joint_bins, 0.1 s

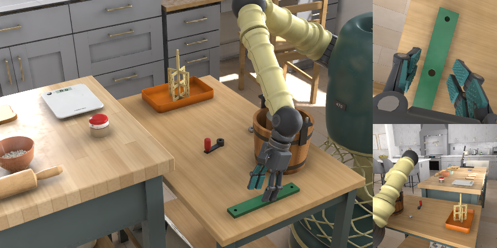R joints 124 -1 57 93 107 58 84, 730 225 48, 31 -1 -95, 0 -100 1, 58. Torso joints 405. Camera 1530 1201 1010, -42 -76 -50, -87 50 -2

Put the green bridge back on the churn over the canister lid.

127 128 127 128 127 127 129 132 128
